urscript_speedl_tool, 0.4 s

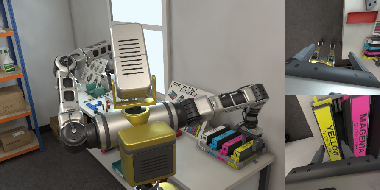R 523 820 1282, 1 100 0, -57 1 82, 52. L -121 430 1256, 0 100 0, 94 0 33, 110. Base. Camera 901, -2 36 93, 100 6 0

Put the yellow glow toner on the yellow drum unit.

speedl(in_tool([0.028, 0.001, -0.210, -0.01, 0.01, -0.02]), a=5) # right
rq_move(105) # right
speedl(in_tool([0.000, 0.000, 0.000, 0.00, 0.00, 0.00]), a=5) # left
rq_move(0) # left
set_base([0.000, 0.000, 0.000])
